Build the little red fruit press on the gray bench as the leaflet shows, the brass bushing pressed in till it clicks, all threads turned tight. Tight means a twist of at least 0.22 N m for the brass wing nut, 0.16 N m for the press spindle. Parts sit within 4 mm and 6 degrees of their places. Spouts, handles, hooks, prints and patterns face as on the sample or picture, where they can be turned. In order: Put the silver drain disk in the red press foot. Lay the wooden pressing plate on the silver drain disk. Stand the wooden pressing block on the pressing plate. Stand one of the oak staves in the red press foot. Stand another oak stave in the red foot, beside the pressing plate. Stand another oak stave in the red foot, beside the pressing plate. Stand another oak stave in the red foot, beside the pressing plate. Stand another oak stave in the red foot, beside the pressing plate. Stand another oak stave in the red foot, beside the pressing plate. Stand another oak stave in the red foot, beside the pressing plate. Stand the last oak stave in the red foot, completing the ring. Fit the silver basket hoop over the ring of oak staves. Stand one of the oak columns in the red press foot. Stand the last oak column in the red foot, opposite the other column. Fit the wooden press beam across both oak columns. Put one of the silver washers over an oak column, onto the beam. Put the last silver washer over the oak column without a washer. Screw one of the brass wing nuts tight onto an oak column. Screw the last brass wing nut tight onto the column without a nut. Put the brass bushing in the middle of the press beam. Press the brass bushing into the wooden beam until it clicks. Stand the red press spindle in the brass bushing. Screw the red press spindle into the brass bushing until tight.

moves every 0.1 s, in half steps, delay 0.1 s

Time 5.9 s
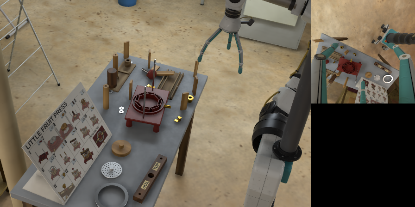C541 R586736596500600500462500407175t500404700i583548700m417548700e672676571

R504504502498500504500
R508510506495500507500
R511516512493500510500
R511524515490500512500
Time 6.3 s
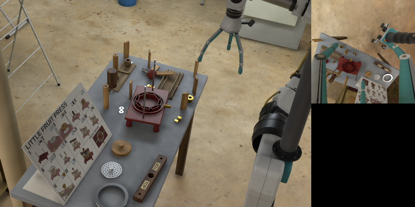C541 R587738597497600498463497407175t500404700i583548700m417548700e674679573

R508532517488498516500e537566540
R505538517487496518500e539580546
R499544514484494521500e536590551
R494552511482494522500e532600555
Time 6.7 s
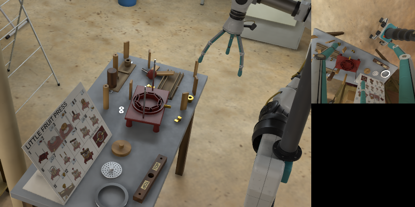C541 R587744600487599490465485407175t500404700i583548700m417548700e680691579

R481558506481490523500e526608558
R470562500482488525500e516618562
R456564491482484525500e502622564
R441564481482480525500e484622566
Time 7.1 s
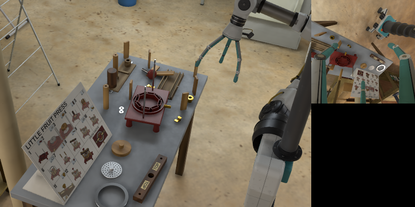C541 R583754600474594478474471408175t500404700i583548700m417548700e683709589

R426562470483474526500e469622567
R413556458483470526500e450620567
R400548445486468526500e432612565
R390540430489464524500e414598563
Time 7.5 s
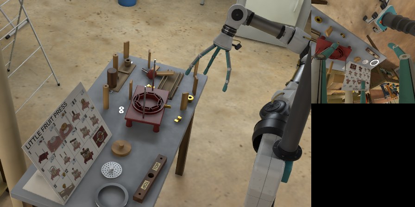C541 R569764594465586464494459409175t500404700i583548700m417548700e676729600

R383530417493462522500e400582559
R388522408498460518500
R403516410502462511500
R424514420506466500500
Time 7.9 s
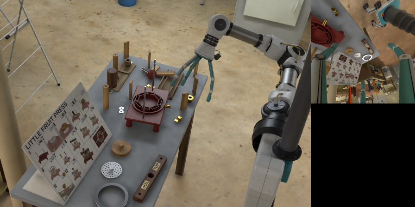C541 R550769580466582454518458411175t500404700i583548700m417548700e657742610

R441512430512470492500e386516529
R449510438518474487500
R456506443522476485500e396468514
R461500449526478484500e402450509
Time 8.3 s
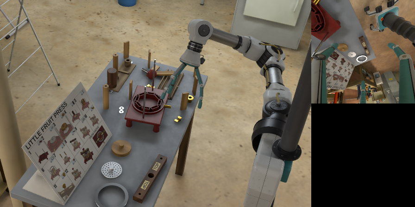C541 R541771569478587456531463412175t500404700i583548700m417548700e637743614

R465496456529480484500e411440501
R470490465533482486500e414438492
R474488472535486487500e423440490
R478484479533488489500e433438486
